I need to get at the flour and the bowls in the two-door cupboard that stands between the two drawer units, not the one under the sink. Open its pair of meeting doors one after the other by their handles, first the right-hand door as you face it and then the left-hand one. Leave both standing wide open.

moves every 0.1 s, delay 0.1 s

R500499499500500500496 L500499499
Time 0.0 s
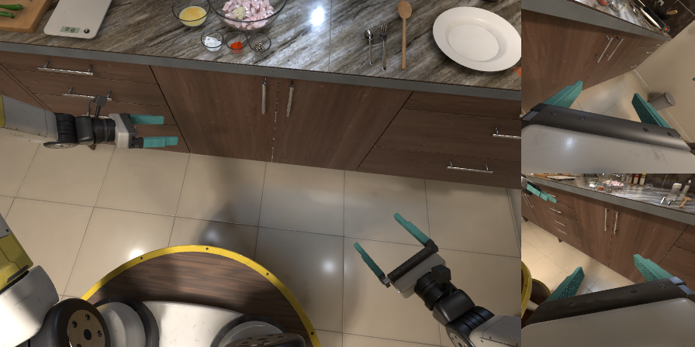C568 R573685288462547580580473553110e584567227 L435692365580551532552467421110e380578304

R497500505
R494502514500501501489
R491505524500502501500
R489507531501503501492
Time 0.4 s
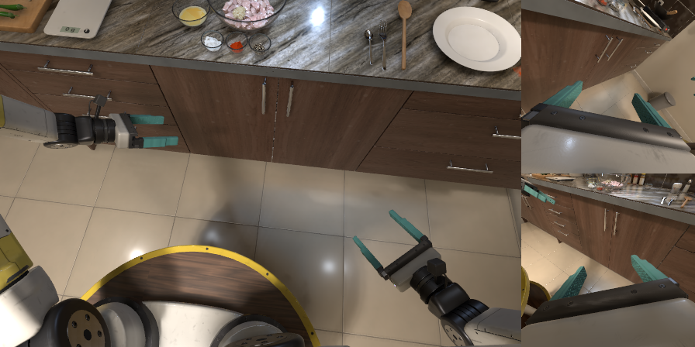C568 R572686292463547580581474553099e584567228 L435692365580551532552467421110e380578304

R486507538501504502500 L499500499
R485508542501506503491
R483509544501506503500
R483509545501507503491
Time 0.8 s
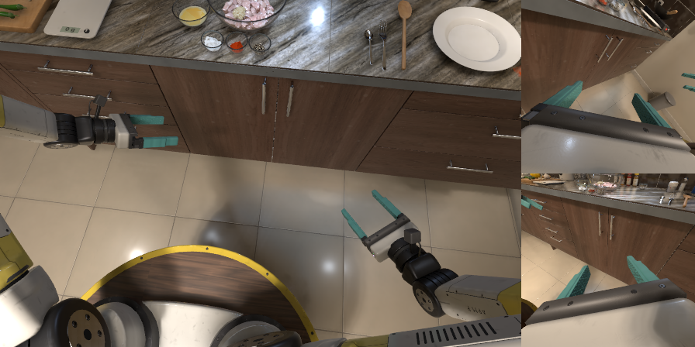C568 R565690310467544583585477547082e586572236 L435692365580551532552467421110e380578304

R483509545501508504500
R483509545501508504492
R483509545501508504500
R483510545501508504491
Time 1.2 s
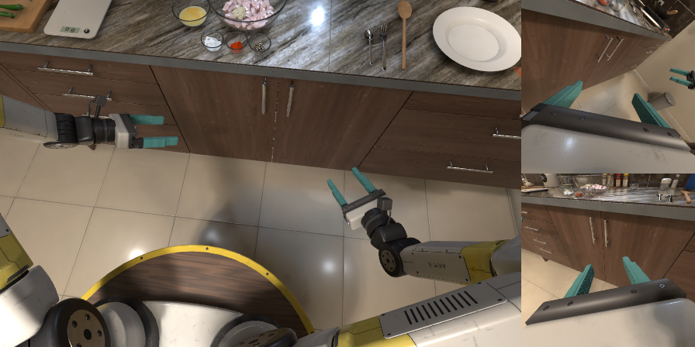C568 R558694331473541587591482537065e588581247 L435692365580551532552467421110e380578304

R483510544501508504500
R483510544501508504492
R482510544501509504500e492524534
R483510545502509503492
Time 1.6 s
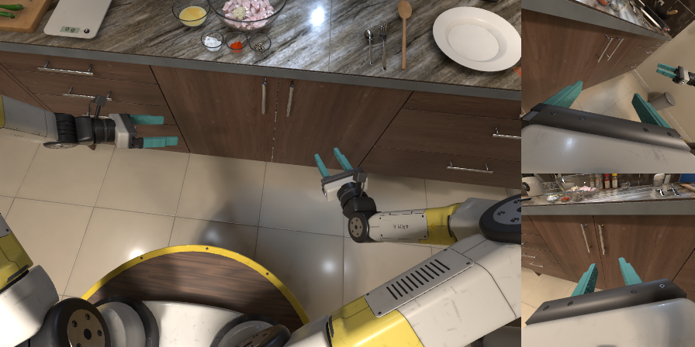C568 R550699351480539590596488526048e586591262 L435692365580551532553467421110e380578304

R483510545502508503500
R482510544501508504500
R483510544501508504500
R483511544501507503500e481524531
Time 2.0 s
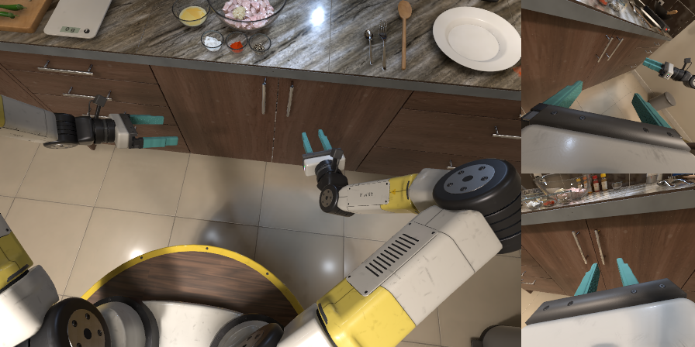C568 R541705371489536593599494514040e580601277 L435692365580551532553467421110e380578304

R483511544501506503500
R484511544501506503500
R485512544501505502500
R485512545501504502500
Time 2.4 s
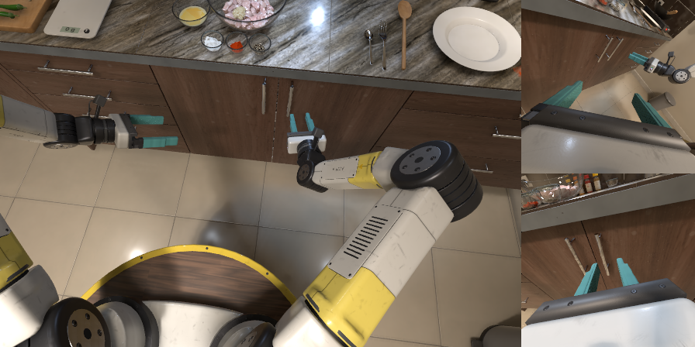C568 R534710391495535594600499505040e571611290 L435692365580551532553467421110e380578304

R487512541500503501500
R491510535e479521517
R496508529
R499506522
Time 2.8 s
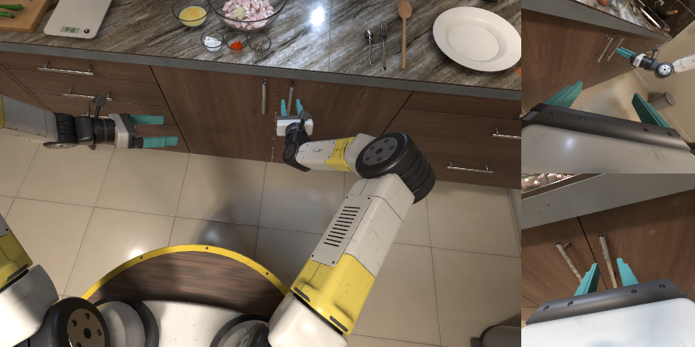C568 R528716408498535594600500502040e560621300 L435692365580551532552467421110e380578304

R500504516
R500503511
R500502505
R501499501
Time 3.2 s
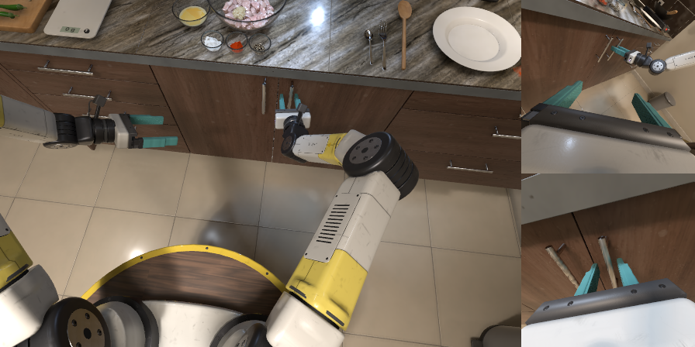C568 R527718415498535594600500502040e556625303 L435692365580551532552467421110e380578304

hold
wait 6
R500498499500500500460
hold
hold
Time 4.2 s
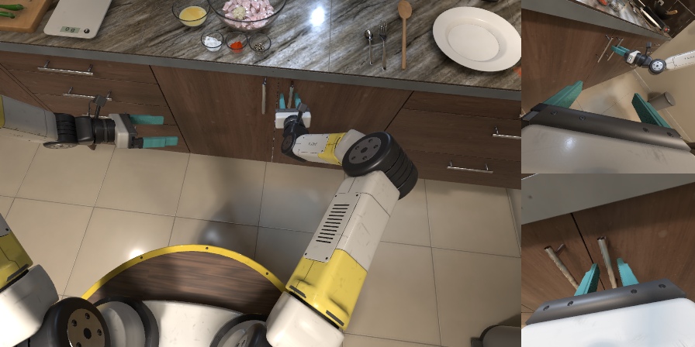C568 R528718415498535594600500502040e556625303 L435692365580551532552467421110e380578304

hold
R500499499
hold
R498499498 L500499499
R497499494
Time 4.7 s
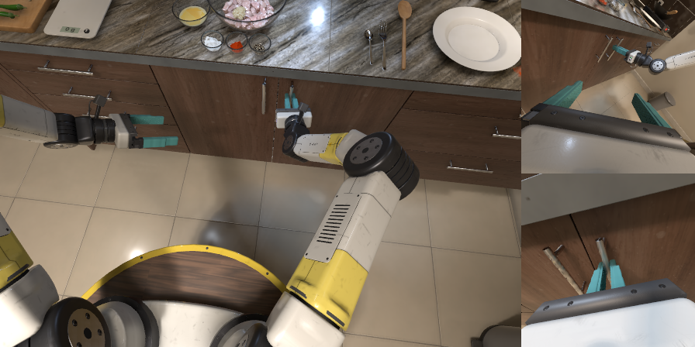C568 R529718415498535594600500502012e556625302 L435692365580551532552467421110e380578304

R497499488
R497500482
R498500475500499500500
R499500467499499500500
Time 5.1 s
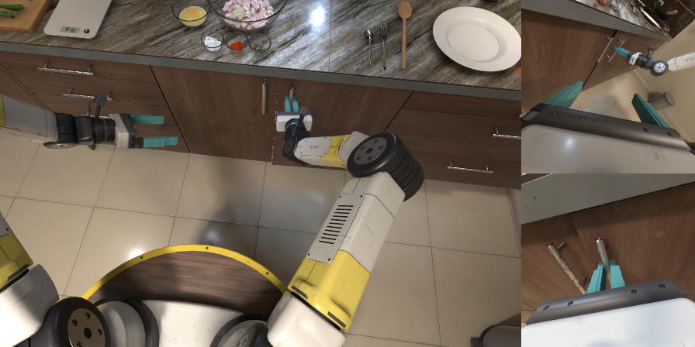C568 R528718411498534594600500502012e558624301 L435692365580551532552467421110e380578304

R501500460498499500500
R504501453497498500500
R507501449497497500500
R510501448498498500500
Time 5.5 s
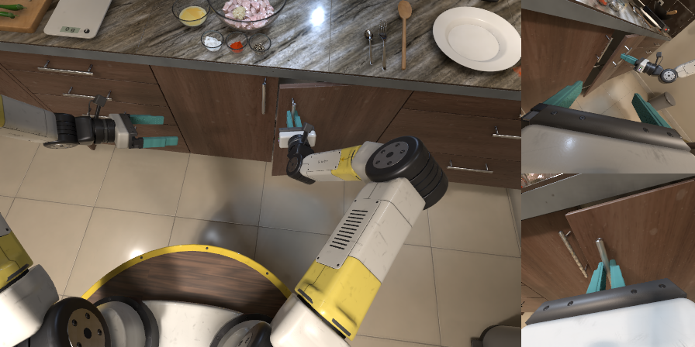C568 R530718394496536593600500505012e565619296 L435692365580551532552467421110e380578304

R513501449498498500500
R516502450497498500500
R519502450497498500500
R522502451497498500500
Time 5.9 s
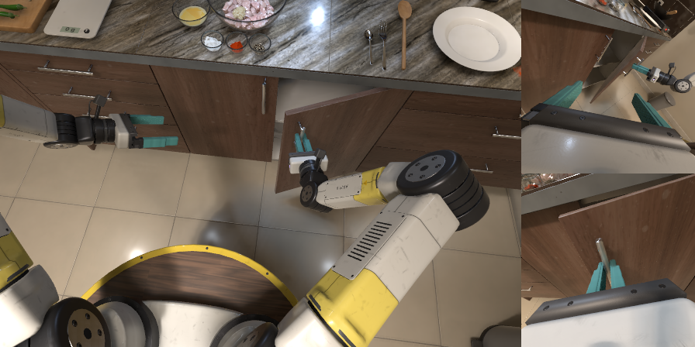C568 R536718372492539592600500508011e575613286 L435692365580551532552467421110e380578304

R525502453497498500500
R528502454497499500500
R531502456497499500500
R533503458497498500500
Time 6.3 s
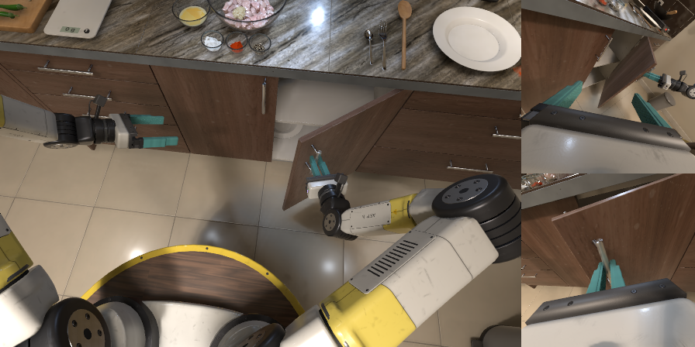C568 R548718352489542590599500512012e585608273 L435692365580551532552467421110e380578304

R536503460497499500500
R539503462497499500500
R540503464496499500500
R543503467496499500500
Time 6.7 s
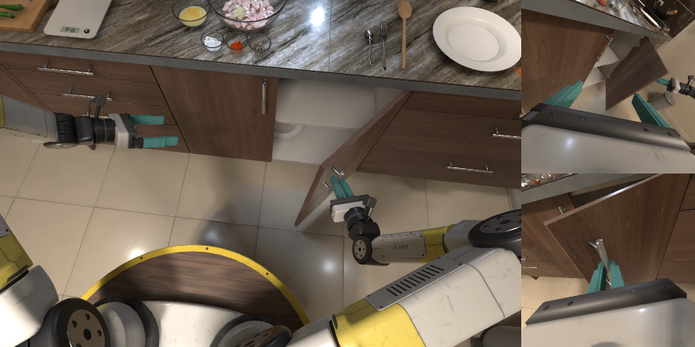C568 R563718335486544588599500516011e591603259 L435692365580551532552467421110e380578304

R545503469497499500500
R548504472497500500500
R549504475496499500500
R550504478496499499500
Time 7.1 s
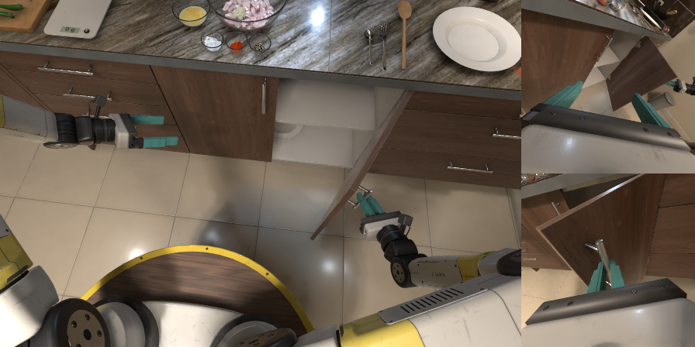C568 R582718321483548586598500519012e594599248 L435692365580551532552467421110e380578304

R550504481497499500500
R551504485497499500500
R552504488497499499500
R553504491497500499500
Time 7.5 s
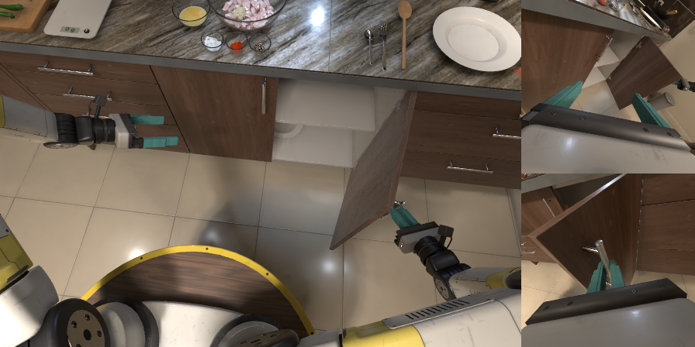C568 R604719313480551584597500523012e596600244 L435692365580551532552467421110e380578304

R554504494497500499500
R553504497497499499500
R551504500497499499500
R544504503497500499500
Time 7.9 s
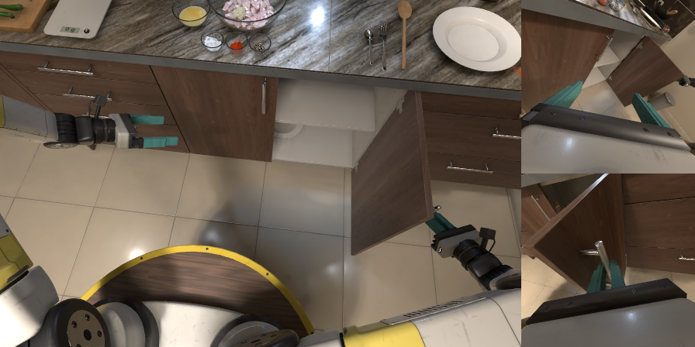C568 R628719310478554581596500526012e597608244 L435692365580551532552467421110e380578304

R536504504497500500500
R527504504498500500500
R518504503
R508504502
